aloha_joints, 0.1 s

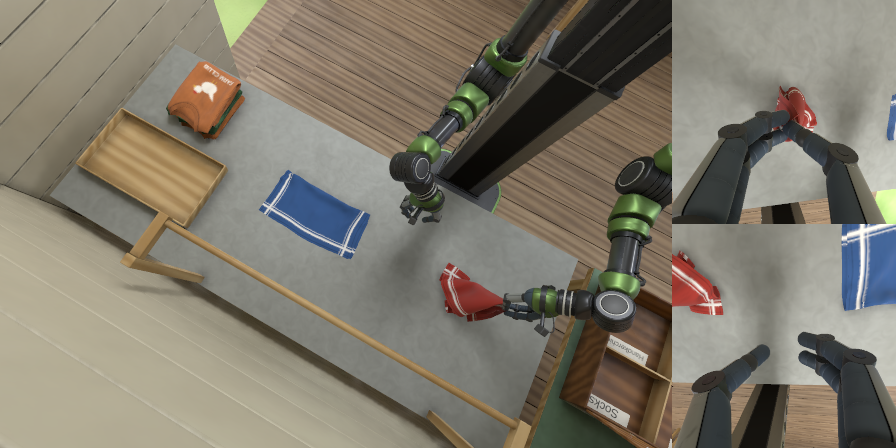R joints 11 3 95 47 -101 85, 488 -203 189, 6 12 -99, 1 -99 -11, 30, tips 0 -24 146, 12 23 146, -12 23 147. L joints 2 14 84 50 -86 85, 607 130 216, 25 -17 -95, -2 -99 17, 0, tips 0 7 144, 12 -3 146, -12 -2 146. Torso joints 842. Base. Camera 867 -321 1157, -23 -8 -97, -50 87 5
[0.035, 0.239, 1.467, 0.881, -1.501, 1.476, 0.00, 0.000, 0.007, 0.144, 0.012, -0.003, 0.146, -0.012, -0.002, 0.146, 0.196, 0.049, 1.665, 0.826, -1.769, 1.490, 0.24, 0.000, -0.024, 0.146, 0.012, 0.023, 0.146, -0.012, 0.023, 0.147, 0.842, 0.000, 0.000, 0.000]

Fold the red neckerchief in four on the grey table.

[0.094, 0.224, 1.388, 0.899, -1.476, 1.352, 0.00, 0.000, -0.016, 0.131, 0.012, 0.015, 0.136, -0.012, 0.017, 0.135, 0.185, 0.049, 1.652, 0.817, -1.757, 1.490, 0.24, 0.000, -0.024, 0.146, 0.012, 0.024, 0.147, -0.012, 0.024, 0.146, 0.842, 0.000, 0.000, 0.000]
